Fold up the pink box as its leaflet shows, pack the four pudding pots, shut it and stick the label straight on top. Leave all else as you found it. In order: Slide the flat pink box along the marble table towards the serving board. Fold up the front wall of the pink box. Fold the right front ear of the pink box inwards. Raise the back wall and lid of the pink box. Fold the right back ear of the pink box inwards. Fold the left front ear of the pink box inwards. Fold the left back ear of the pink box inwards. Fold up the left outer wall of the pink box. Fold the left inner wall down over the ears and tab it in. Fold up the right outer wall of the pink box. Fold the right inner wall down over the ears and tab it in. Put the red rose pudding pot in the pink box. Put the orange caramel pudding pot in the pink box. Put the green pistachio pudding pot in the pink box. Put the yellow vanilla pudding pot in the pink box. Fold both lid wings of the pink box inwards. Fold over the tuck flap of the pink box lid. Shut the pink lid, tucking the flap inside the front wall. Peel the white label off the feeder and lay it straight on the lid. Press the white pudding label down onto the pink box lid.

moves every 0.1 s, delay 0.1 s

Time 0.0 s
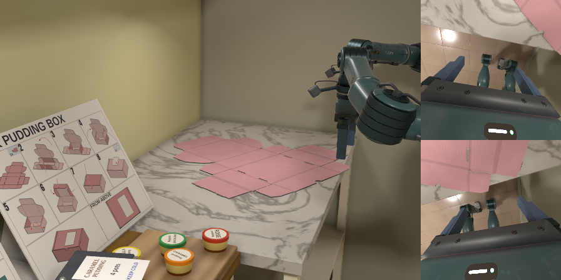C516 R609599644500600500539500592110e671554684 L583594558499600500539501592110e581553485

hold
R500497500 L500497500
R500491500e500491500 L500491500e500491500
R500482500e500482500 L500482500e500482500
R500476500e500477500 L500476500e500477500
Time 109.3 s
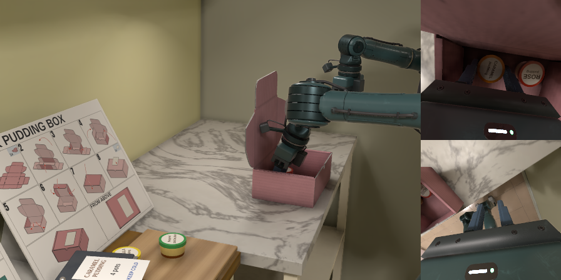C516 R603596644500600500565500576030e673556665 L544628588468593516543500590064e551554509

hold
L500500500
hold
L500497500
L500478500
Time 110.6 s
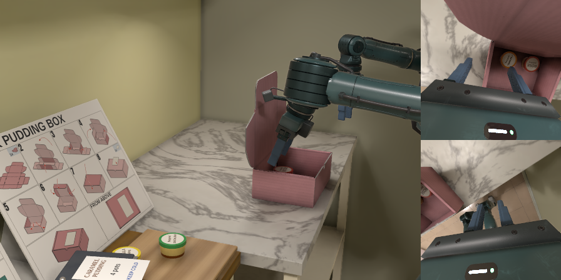C516 R603596644500600500565500576030e673557665 L543603565467593514539500592079e547539485

L487499448499495500500e501496450
L481501450500495500500e504501449
L476502452500495500500e507503451
L470502456499495500500e509503457
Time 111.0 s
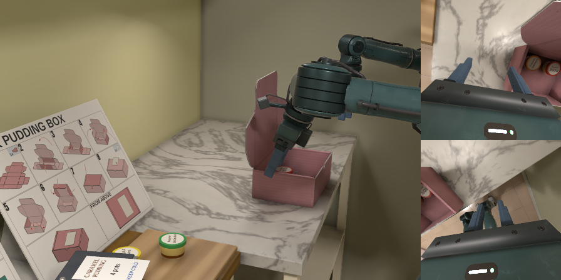C516 R603596644500600500565500576030e673556665 L536603543466593512532499595079e549539463

L464502460499495500500e510504463
L461503464500495500500e510505469
L459503466500495500500e509506475
L458504466500495500500e509505478
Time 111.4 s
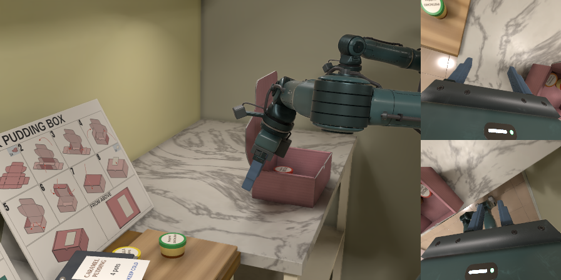C516 R603596644500600500565500576030e673556665 L520604526465593509525500597079e554541449

L458504467500495500500
L458503467500495500500
L458503467500495500500
L458503467500495500500
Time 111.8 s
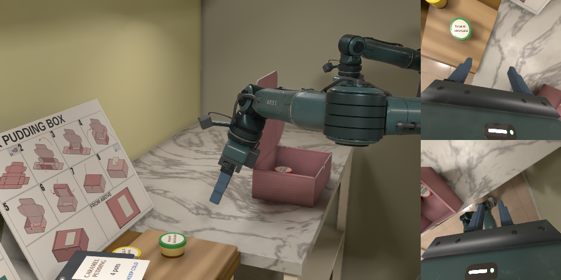C516 R603596644500600500565500576030e673557665 L502605511465593507518499598079e556543443

L458504467500495501500
L458504467499495501500e500501500
L462503470500495500500
L476501482
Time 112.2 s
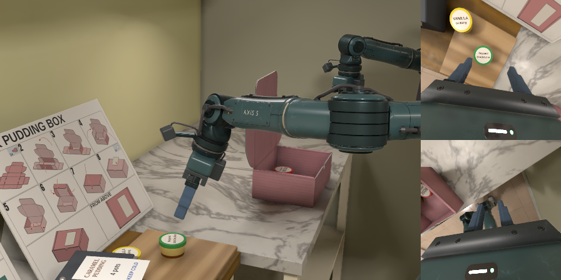C516 R603596644500600500565500576030e673556665 L485607497465594504511500599079e556545442

L492501494
hold
hold
hold
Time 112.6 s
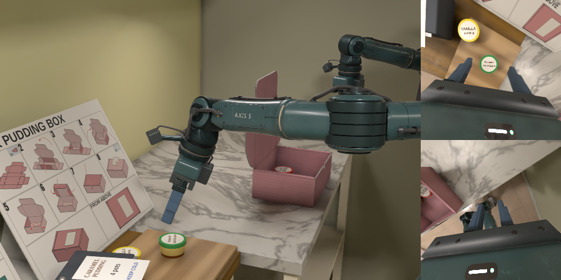C516 R603596644500600500565500576030e673556665 L483607495465593504510499599079e556545443

hold
L500518500
L500534500
L501536500
L500527501
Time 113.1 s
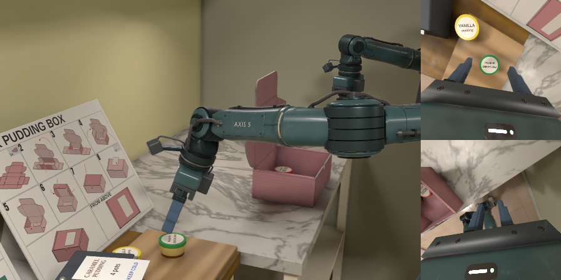C516 R603596644500600500565500576030e673556665 L483616495465594504510500599079e556549443

L500523501
L500520501e497504504
L500512500e499501503
L500503500
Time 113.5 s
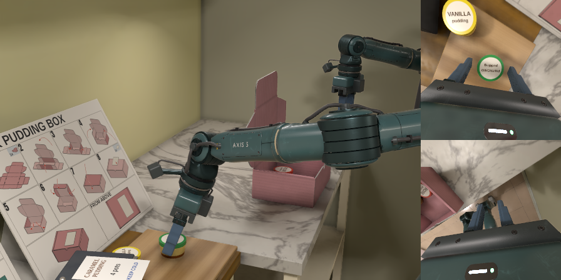C516 R603596644500600500565500576030e673556665 L483626495465594504510500599079e555552445

hold
L500500500500500500497
L500500500500500500496
hold
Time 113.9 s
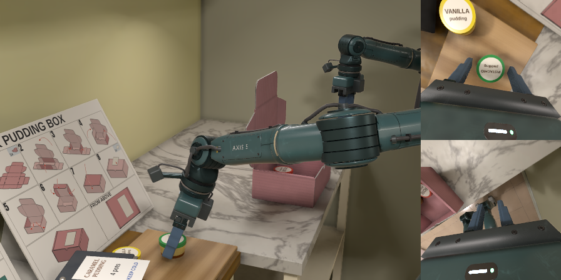C516 R603596644500600500565500576030e673556665 L483626495465593504510500599075e555552445

L500500500500500500497
hold
L500500500500500500497
hold
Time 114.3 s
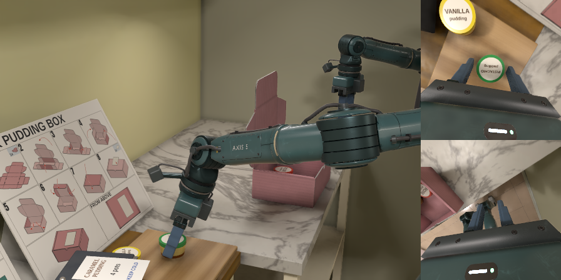C516 R603596644500600500565500576030e673556665 L483626495465593504510500599069e555552445

L500500500500500500497
hold
L500500500500500500497
hold
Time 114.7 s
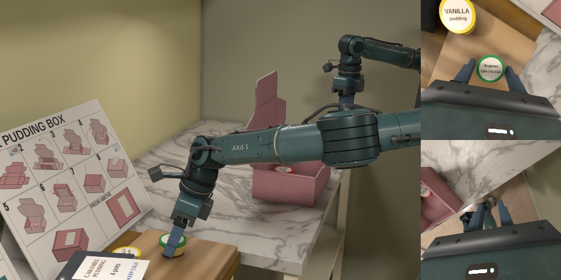C516 R603596644500600500565500576030e673556665 L483626495465593504510500599063e555552445

L500500500500500500497
hold
L500500500500500500497
hold
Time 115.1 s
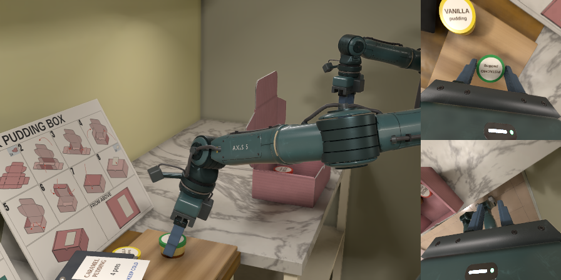C516 R603596644500600500565500576030e673556665 L483626495465593504510500599057e555552445

L500500500500500500497
hold
L500500500500500500497
hold
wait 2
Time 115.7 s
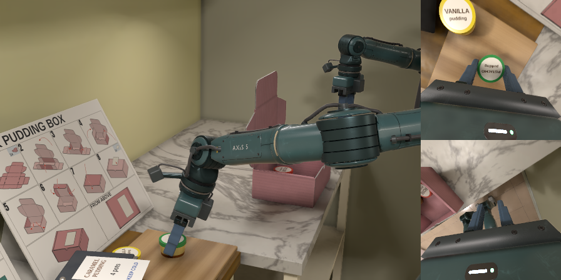C516 R603596644500600500565500576030e673556665 L483626495465593504510500599054e555552445

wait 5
L500497500
L500481500
L500464500
L503457502
L509460506499501500500
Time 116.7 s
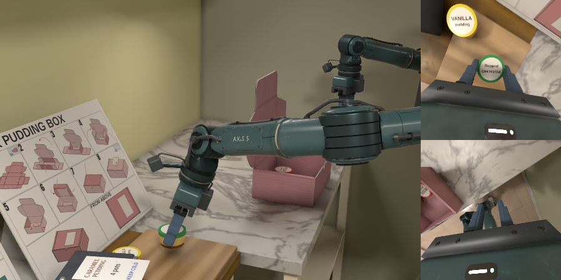C516 R603596644500600500565500576030e673556665 L483616495464593504510500599054e556548443

L521471517499503500500
L533483526500504500500e502489498
L540491531500504500500e501491500
L541495533500504500500e499494503
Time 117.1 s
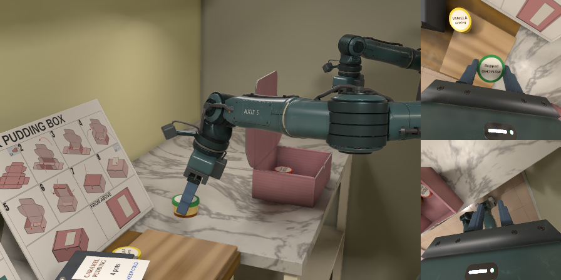C516 R603596644500600500565500576030e673556665 L493605504464593505514500599054e557543442

L541497533500505500500e497495507
L541497533500505500500e496493509
L542496532500505499500
L542496533500505499500
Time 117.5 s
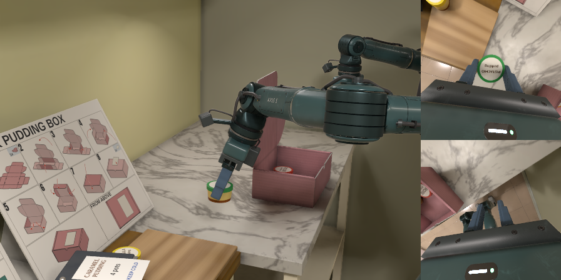C516 R603596644500600500565500576030e673556665 L511603519464593508521500598054e555541446

L541497533500505500500
L540497533500505500500
L539497534500505499500e491493528
L538498536500505499500e491492534
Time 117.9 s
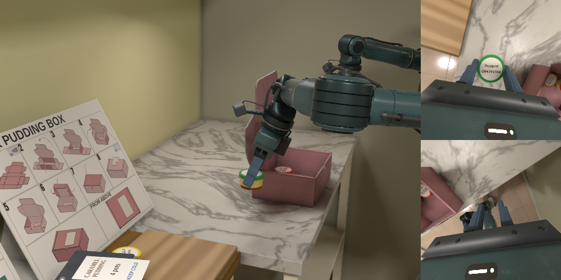C516 R603596644500600500565500576030e673556665 L528602534465593510528500596054e551539456

L537499538500506500500e491495538
L534499540500506500500e493495543
L531500543500506500500
L529501545500506500500
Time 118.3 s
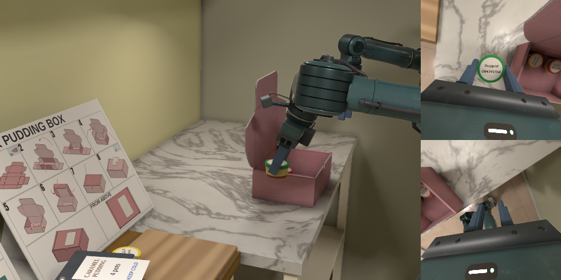C516 R603596644500600500565500576030e673556665 L543601551466593513536501593054e548536474

L526502546501506500500
L524502546501506500500
L523502547500506500500e507501548
L523503548500506499500e510501547
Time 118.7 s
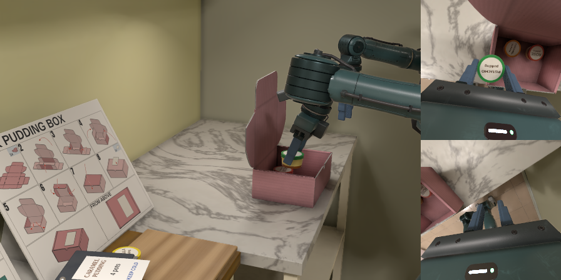C516 R603596644500600500565500576030e673556665 L554602571467593516544500590054e548538496

L522503548501506500500e513504546
L522503548501506500500e516505545
L522503548500506500500
L521502545500506500500
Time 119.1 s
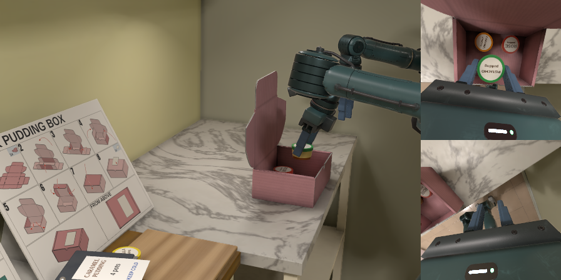C516 R603596644500600500565500576030e673556665 L563604592469593518552500585054e555540516

L514501527501504500500
L504500509
L499500500
hold
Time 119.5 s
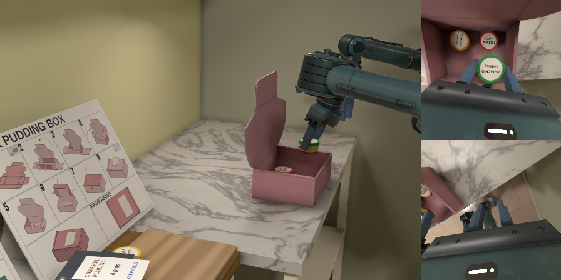C516 R603596644500600500565500576030e673556665 L567604602470593520556500583054e558541522

L499502500
L498515501
L497529501
L498535501e501516504
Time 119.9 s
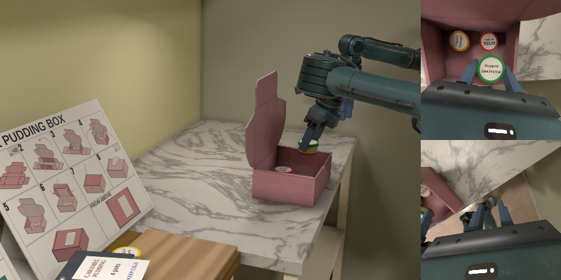C516 R603596644500600500565500576030e673556665 L567609602470593520556500583054e558545522

L498535501
L498530501
L499526501
L500520501
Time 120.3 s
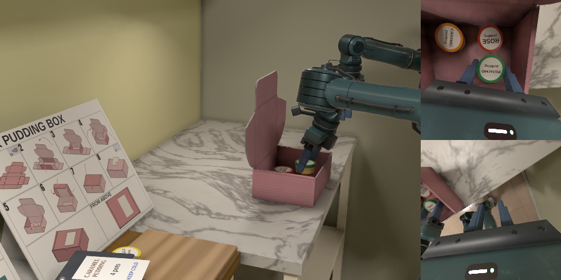C516 R603596644500600500565500576030e673557665 L566623603470593520556500583054e559552524

L499515500500500500515
L500508499
hold
L500500500
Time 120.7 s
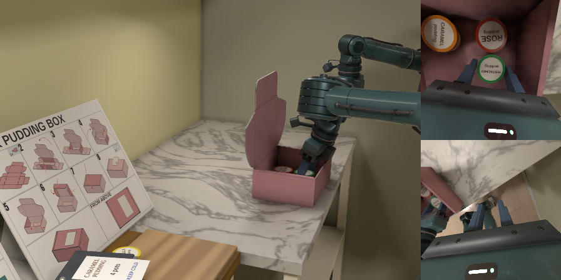C516 R603596644500600500565500576030e673557665 L566628603470593520556500583068e559554524

hold
hold
L500496500
L500478500
L499458499500500500511e497473495
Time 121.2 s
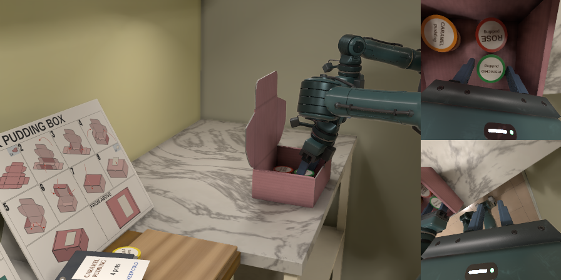C516 R603596644500600500565500576030e673557665 L566627603470593520556500583069e559553524

L497449494500498500500
L495452487500497500500
L488467473500494500500
L481482460499490500500
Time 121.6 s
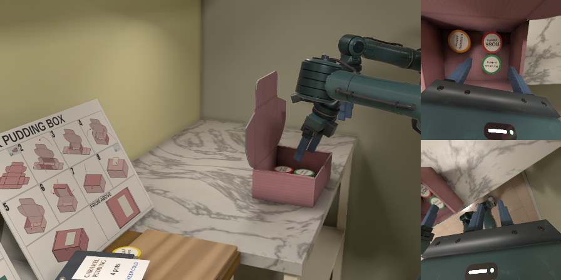C516 R603596644500600500565500576030e673557665 L564606599470593520553499585080e555541517

L477492453499488500500e484489462
L477496451500488500500e486490460
L477498451500488500500
L477499451499487500500
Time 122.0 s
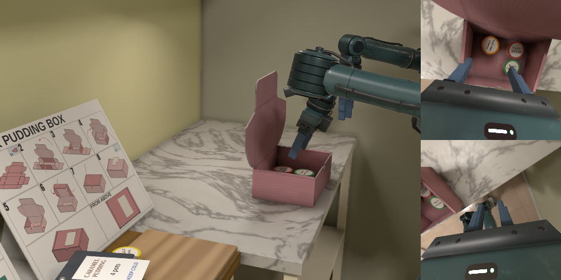C516 R603596644500600500565500576030e673556665 L555603578467593514538499592080e549537499

L476499451499487500500
L475499452500488500500e495498454
L473499453500488500500e498497454
L471499455499487500500e501497459
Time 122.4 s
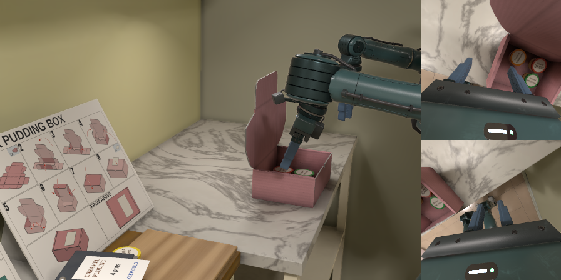C516 R603596644500600500565500576030e673556665 L545602557465593508520499598080e547537479

L467500457499487500500
L465501460500488500500
L462502461500488500500
L461502463499487500500
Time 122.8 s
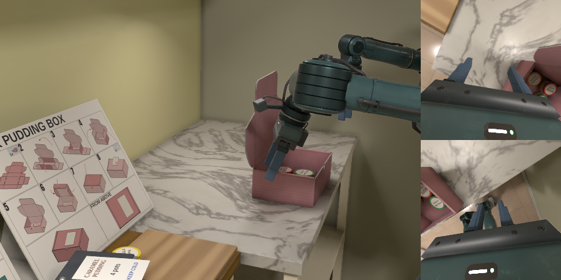C516 R603596644500600500565500576030e673556665 L531602538464593501502499600080e549538462

L459502466499487500500e505502479
L458502467500488500500e505502482
L458502467500488500500e505502484
L458503467500488500500
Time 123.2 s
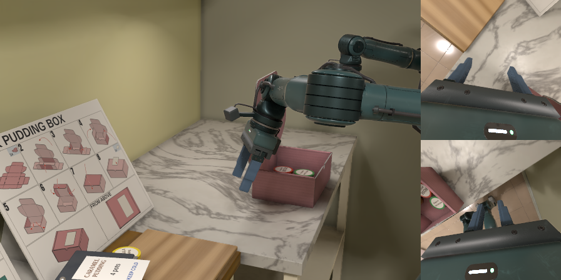C516 R603596644500600500565500576030e673556665 L514603523465594494483500599080e552539454

L458502468500488501500
L458503467500488501500
L458502467500488501500
L458502467500488500500e499502502
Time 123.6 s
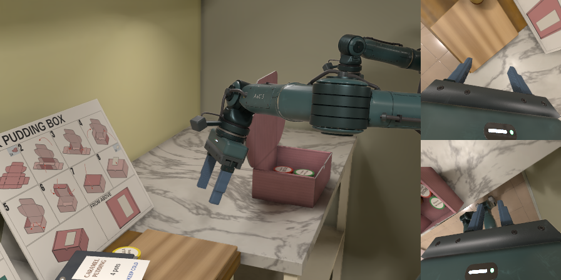C516 R603596644500600500565500576030e673556665 L496605508466593488466500594080e552542451

L458503468500488500500
L458502468500488501500
L458503468500488501500
L459503469500489500500
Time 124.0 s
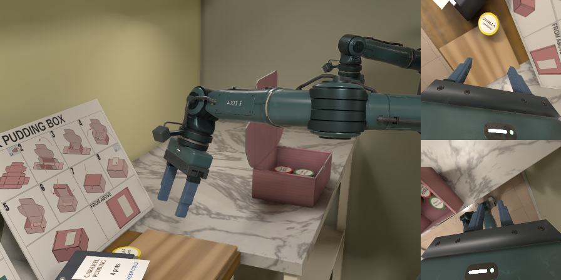C516 R603596644500600500565500576030e673556665 L478606493469593482449500586080e551544455

L462503472500490500500
L465502474499490501500
L474502481500492501500
L488501492
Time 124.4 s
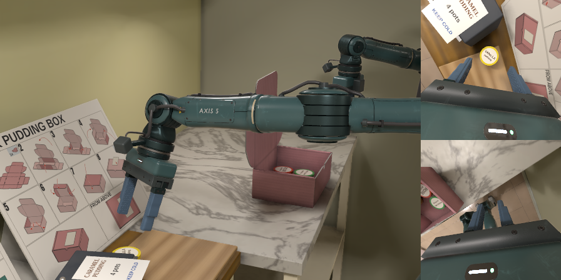C516 R603596644500600500565500576030e673556665 L463607480473593477436500577080e547549467

L497500499
hold
hold
L500500500
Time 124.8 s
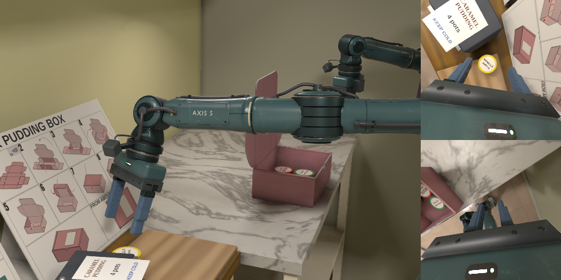C516 R603596644500600500565500576030e673556665 L461607479473593477435500576080e547549468

L500503499
L502518498
L503533498
L503535498e499513500
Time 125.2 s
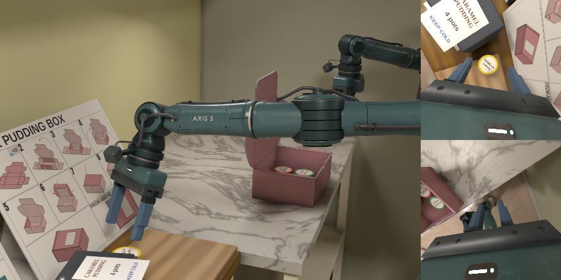C516 R603596644500600500565500576030e673556665 L462614478472593477435500576080e547553467

L502528499
L501522500
L500520501
L500513500
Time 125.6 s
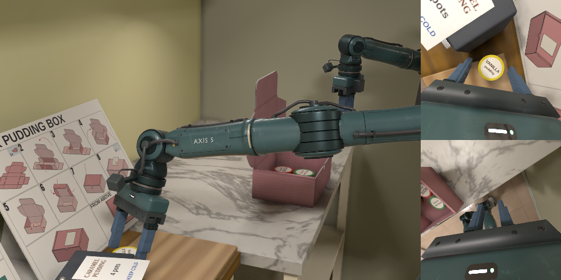C516 R603596644500600500565500576030e673557665 L462625478472593477435500576080e547557468

L500504500
hold
L500499500500500500497
L500500500500500500496
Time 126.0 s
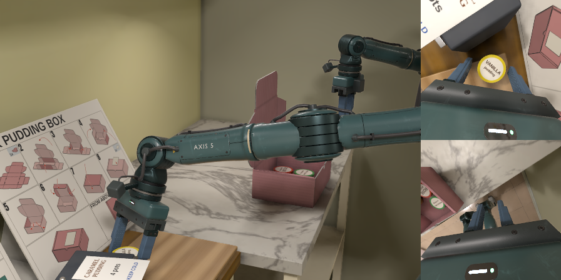C516 R603596644500600500565500576030e673557665 L462626478472593477435499576077e547558469

L500500500500500500497
hold
L500500500500500500497
hold
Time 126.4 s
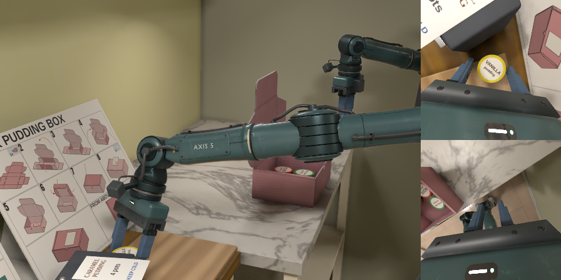C516 R603596644500600500565500576030e673557665 L462626478472593477435499576071e547558469

L500500500500500500497
hold
L500500500500500500497
hold
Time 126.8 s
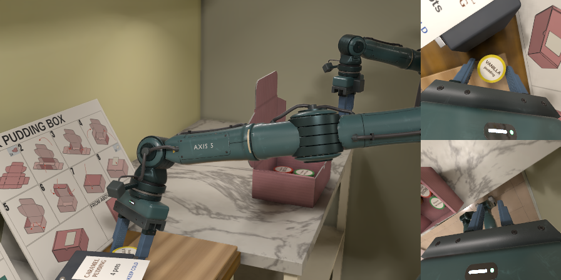C516 R603596644500600500565500576030e673557665 L462626478472593477435499576065e547558469

L500500500500500500497
hold
L500500500500500500497
hold
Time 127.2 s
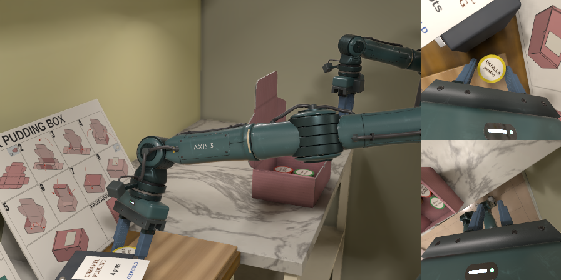C516 R603596644500600500565500576030e673557665 L462626478472593477435499576059e547558469

L500500500500500500497
hold
L500500500500500500497
hold
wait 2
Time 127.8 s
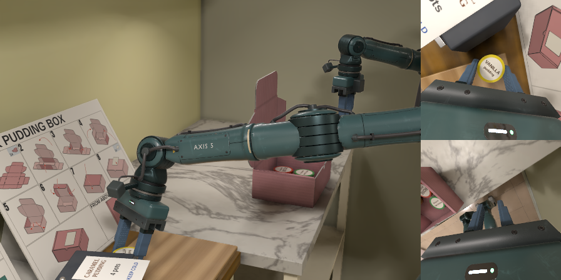C516 R603596644500600500565500576030e673557665 L462626478472593477435499576054e547558469

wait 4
L500497500
L500481500
L500463500
L504455502500501500500
L510459508500503500500e502475485
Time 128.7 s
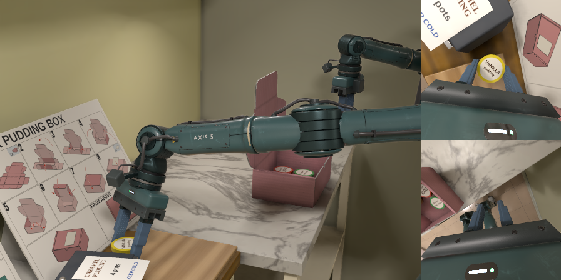C516 R603596644500600500565500576030e673557665 L462615478472593477435499576054e547551465

L522472518499506500500e506477478
L534485527499510500500e508482474
L541493532500512499500
L542496534500512499500
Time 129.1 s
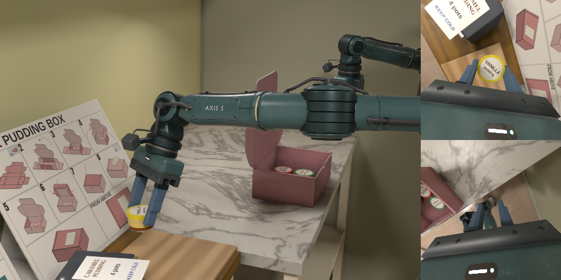C516 R603596644500600500565500576030e673557665 L473605488470593480444500583054e551544455

L542497534500512500500
L543498534500512500500
L543497534500512499500e502493497
L542498534500512499500e501493500
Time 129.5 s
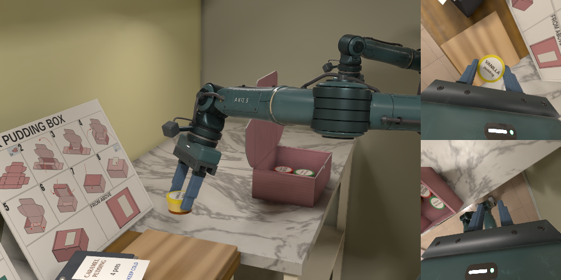C516 R603596644500600500565500576030e673557665 L491604503466593485460500592054e553541451

L542498535500513499500e499495504
L542498535500513499500e498495507
L542497534500512500500
L542497534500512500500
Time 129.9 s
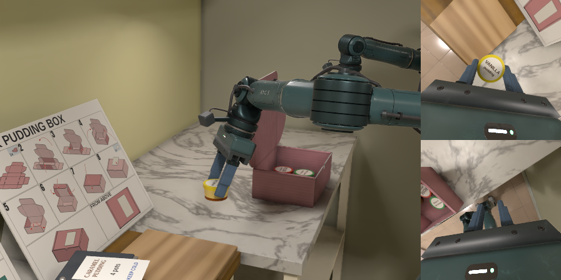C516 R603596644500600500565500576030e673556665 L509602518465593492478500598054e552539454

L542497535501512499500
L542498535501512499500
L541498535500513500500e495493526
L540498537500513500500e495492531
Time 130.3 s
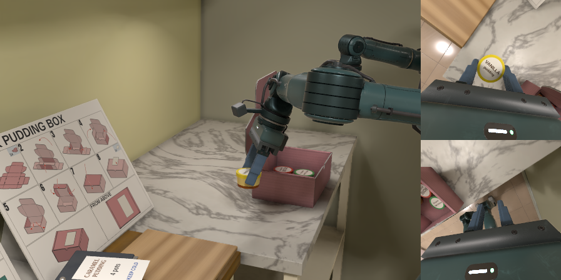C516 R603596644500600500565500576030e673557665 L527601533464593499496500600054e550537462

L537499540500513500500e495494536
L535501542500513499500
L532503544500513499500
L529503546500513500500
